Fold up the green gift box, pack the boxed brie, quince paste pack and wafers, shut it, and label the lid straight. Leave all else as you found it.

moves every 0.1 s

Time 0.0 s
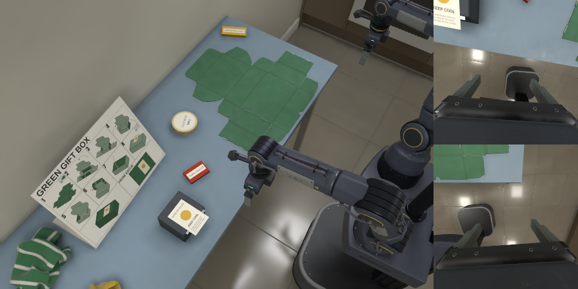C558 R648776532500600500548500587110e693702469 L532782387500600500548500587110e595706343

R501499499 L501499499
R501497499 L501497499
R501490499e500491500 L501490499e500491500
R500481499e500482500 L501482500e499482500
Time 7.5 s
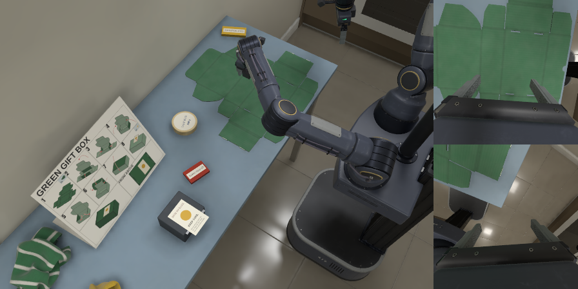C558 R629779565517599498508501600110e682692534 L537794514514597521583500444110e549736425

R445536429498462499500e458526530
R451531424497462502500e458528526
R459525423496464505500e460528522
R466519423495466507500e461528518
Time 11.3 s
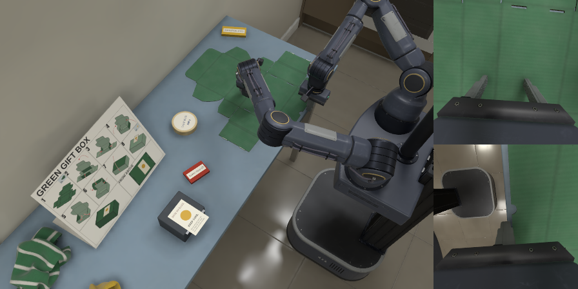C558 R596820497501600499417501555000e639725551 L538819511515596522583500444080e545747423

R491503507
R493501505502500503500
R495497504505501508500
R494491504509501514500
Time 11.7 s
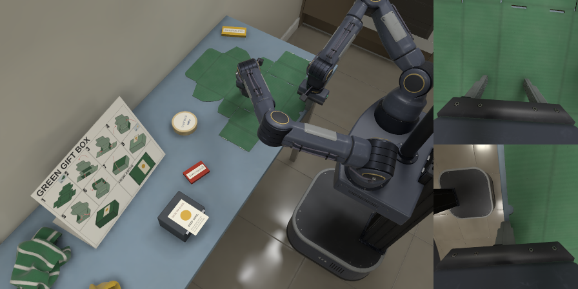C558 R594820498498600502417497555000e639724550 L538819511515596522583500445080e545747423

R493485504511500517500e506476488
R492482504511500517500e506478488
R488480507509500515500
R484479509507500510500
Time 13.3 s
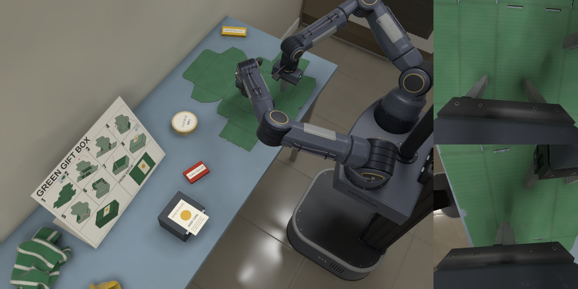C558 R569811515500600500417500556000e635728550 L537819511514596522583500445078e545747423

hold
R501499500
R502499499501500501500
R511499493503500504500
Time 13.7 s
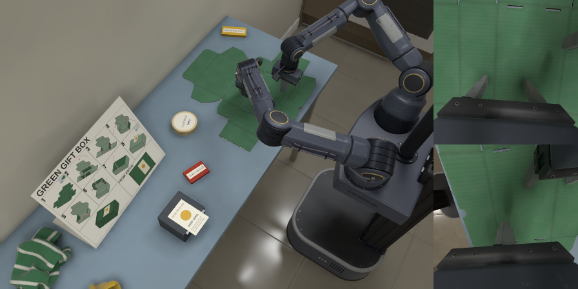C558 R569811514499600501417499556000e635728550 L537819511514596522583500445078e545747423

R523499486505499508500
R533499481507499511500e520477500
R538499478508498513500e520474495
R540499476508498514500e516472490
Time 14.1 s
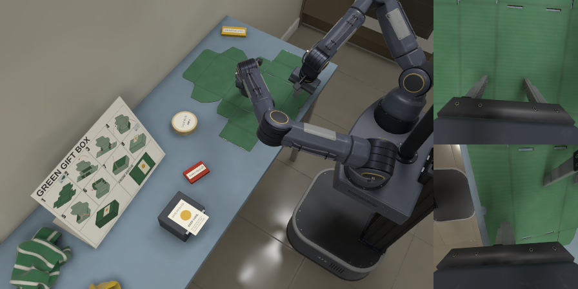C558 R583810506482598511418479553000e642719549 L537819511514596522583500445078e545747423

R538499477508499513500e509475486
R530503481506499510500
R520508487504499506500
R510512494
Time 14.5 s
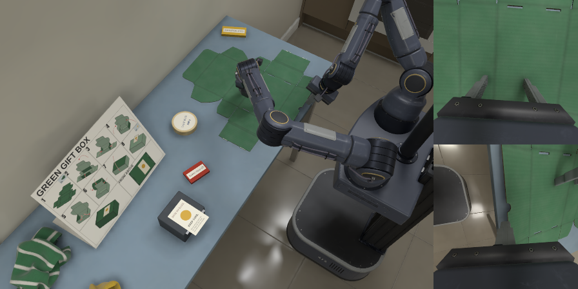C558 R594812499469593519421464549000e644712544 L537819511514596522583500445078e545747423

R504514498501500501500
R501515500
R501514500
R498509502
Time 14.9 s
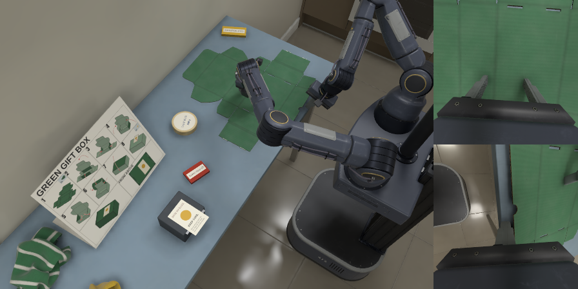C558 R594819499469593519421464549000e639715544 L537819511514596522583500445078e545747423

R495503504
R493500505
R493499505
R493495504502500504500
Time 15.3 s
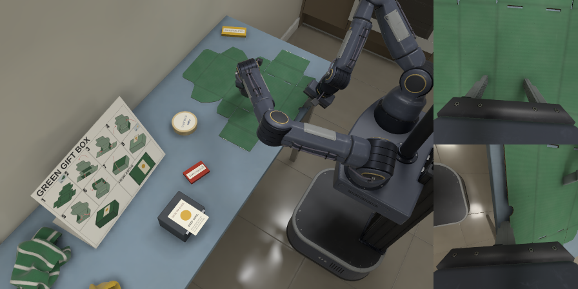C558 R592819501469593519421464549000e639716544 L537819511514596522583500445078e545747423

R491490505504500507500
R488487507
R486485509500500500500
R484484510498501496500
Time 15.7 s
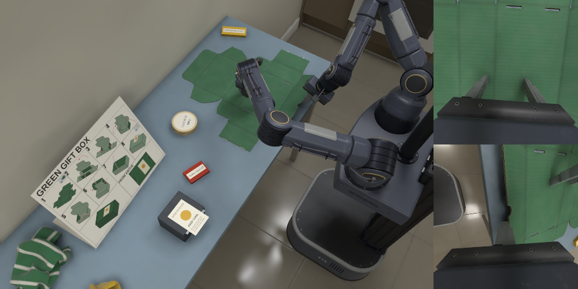C558 R589813503467592520421461548000e642713543 L537819511514597522584500445078e545747423

R482483511496501494500e511499506
R482486511494501490500
R483488510492500487500
R484490509491500485500
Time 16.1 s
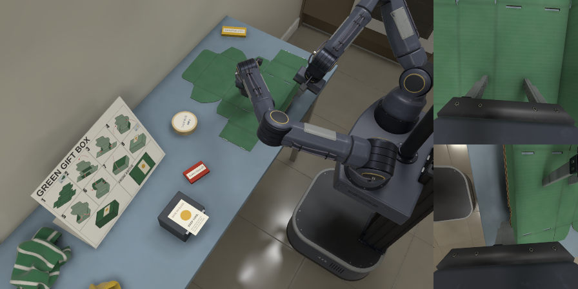C558 R583807506482598512417479551000e645713546 L537819511514596522584500445078e545747423

R485492509491500486500
R483494511492500487500
R480497512493500490500
R478502514496500494500
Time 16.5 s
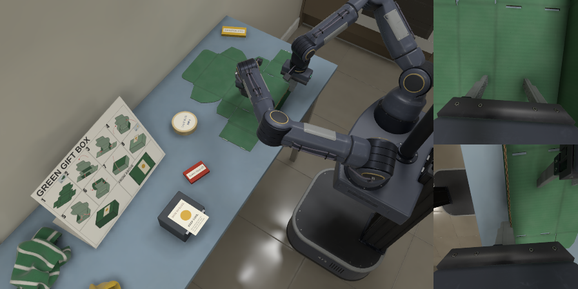C558 R575805511499600501415499552000e640720548 L537819511514596522584500445078e545747423

R477508515
R479514514
R483516511e488518502
R491512507
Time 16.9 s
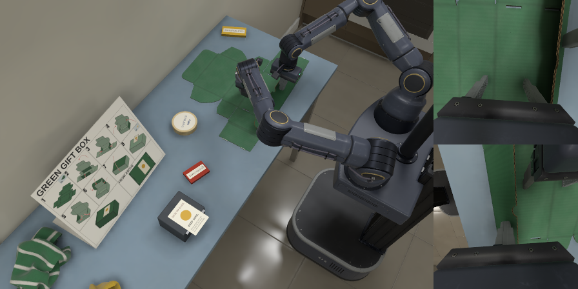C558 R567809516500600500415500552000e635727548 L537819511514596522584500445078e545747423

hold
hold
hold
R500502501
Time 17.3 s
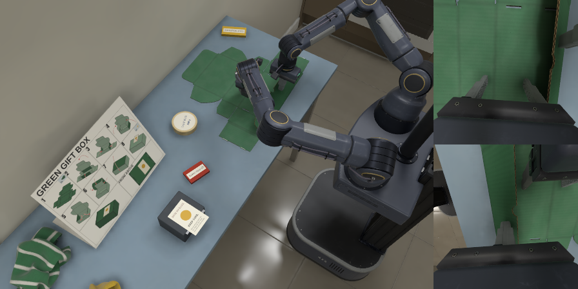C558 R567810516500600500415500552000e634728549 L537819511514596522584500445078e545747423

hold
hold
R510492495500500500500 L504512499
R522483490 L504514499
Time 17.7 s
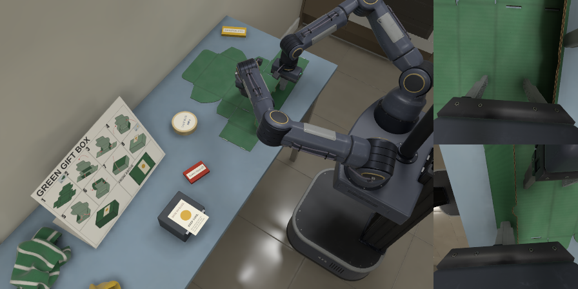C558 R570807514500600500415500552000e635726549 L537819511514596522584500445078e545747423

R536486491500503503500
R544495498501508507500
R548504506501512510500e548476510
R544509512501513511500
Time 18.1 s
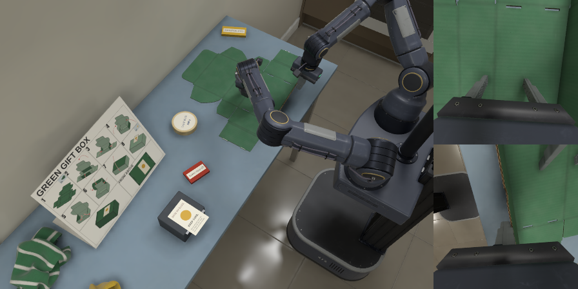C558 R587806515489599502422490562000e651716551 L537819511514596522584500445078e545747423

R533512518500514511500
R521512521499514512500
R514514525499514512500
R511515528499513512500e524498504
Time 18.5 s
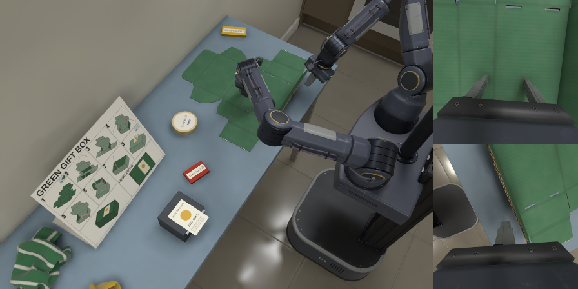C558 R596812524472596506439478577000e666710553 L537819511514597522584500445078e545747423

R509515529499514512500e521501506
R508514529499514512500e519503506
R502508528499512510500
R495501527498511507500
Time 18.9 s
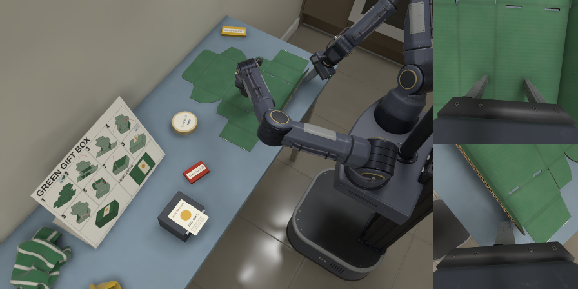C558 R598817537459591510459472587000e674711555 L537819511514597522584500445078e545747423

R482494522497511505500
R472489515495511502500
R466488506494511499500
R465488498493510497500
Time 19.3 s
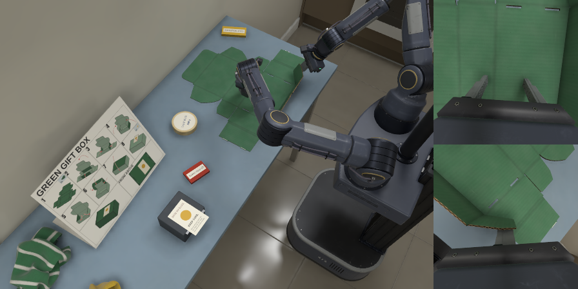C558 R586813542460591510474478594000e671713556 L537819511514597522584500445078e545747423

R466490488491509493500
R472493480490509490500e468517503
R479496471489509489500
R486498467490509489500
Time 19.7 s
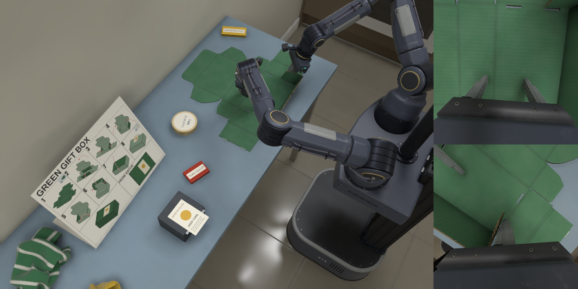C558 R575811533474596500485496599000e658719557 L537819511514597522584500445078e545747423

R493501466491510489500
R499504468492510491500
R505505474495509495500
R508505481497507498500
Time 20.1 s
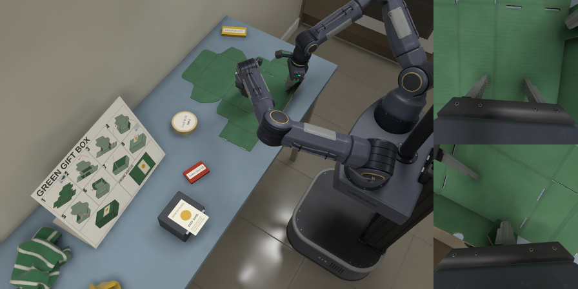C558 R575812521484599494498506600000e649721554 L537819511514597522584500445078e545747423

R506503490499504500500
R502502499499502500500
R495500514497503497500
R489500530494507494500e499520512
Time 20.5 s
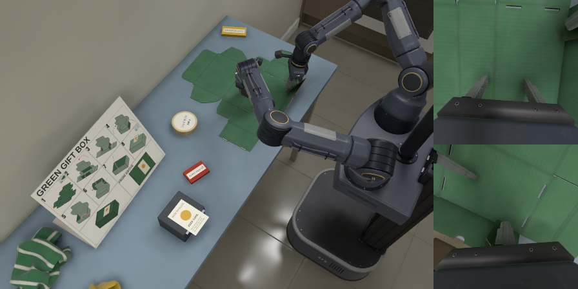C558 R575813523486599492504509600000e649721554 L537819511514596522584500445078e545747423

R484500543494510493500
R481501549496513494500
R479501550500515495500
R478501550504516495500
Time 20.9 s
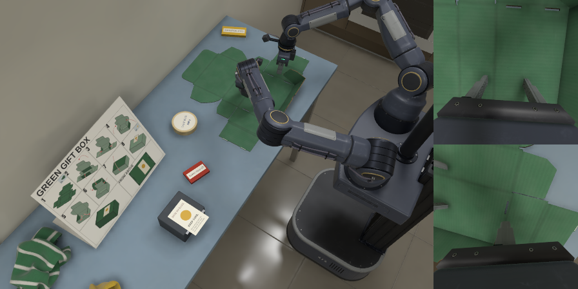C558 R567813541493599489521513597000e645729557 L537819511514597522584500445078e545747423

R477500551506516495500e476517494
R476500552506517495500
R478502551505516496500
R481504547505515496500
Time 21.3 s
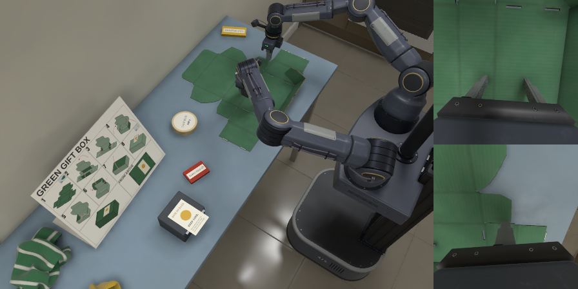C558 R558814562498600496544504590000e634737553 L537819511514597522584500445078e545747423

R490510532504509498500
R498515517
R502516507
R501512502
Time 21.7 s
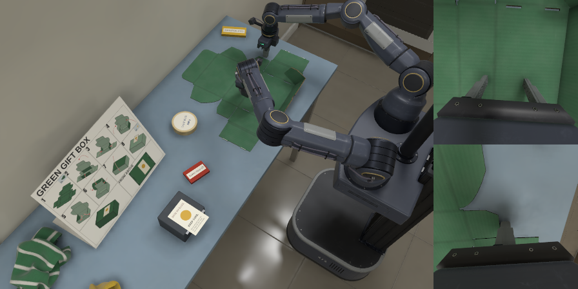C558 R555820572500600500551500586000e629744552 L537819511514597522584500445078e545747423

R499507497
R497503494
R495503491500500500500
R494503489
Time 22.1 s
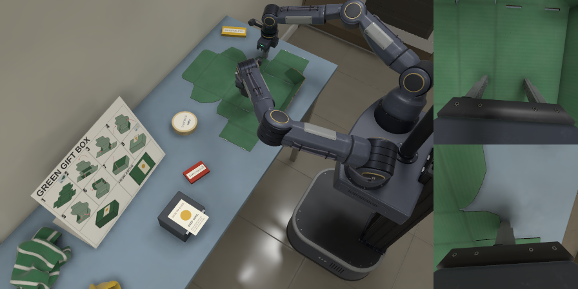C558 R555820571500600501552499586000e629744551 L537819511514597522584500445078e545747423

R496502491
R497500493498500501500
R497496493492500504500
R496492492486500508500
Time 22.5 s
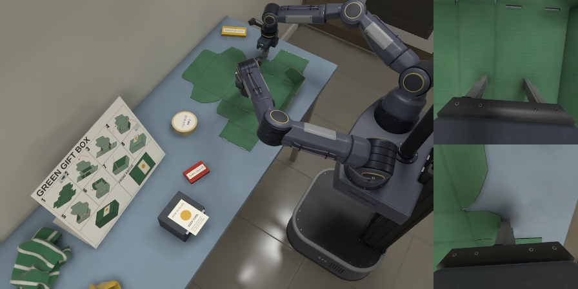C558 R555819570498600495552505585000e629744552 L537819511514597522584500445078e545747423

R496487491483499511500
R495485490483499511500
R493483487486499509500e510508509
R491483483490500506500
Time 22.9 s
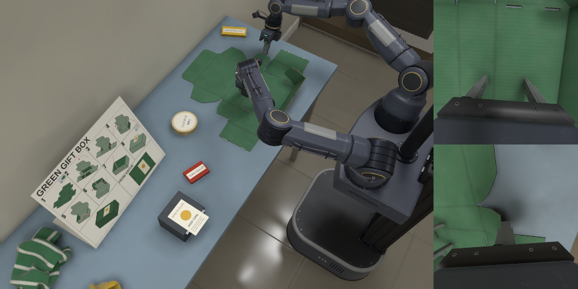C558 R554813569485596476550528582000e635746557 L537819511514597522584500445078e545747423

R488484478496500502500
R486487474503499498500
R485491473509499494500
R485497473512499492500
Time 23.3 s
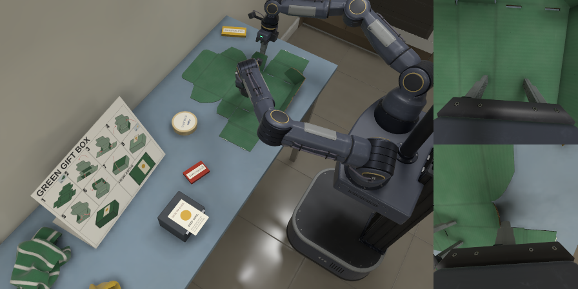C558 R549808561490598483551520584000e631742553 L537819511514597522584500445078e545747423

R489495481515500491500
R491495483515500492500
R489499480510500494500
R487505477 L504514498
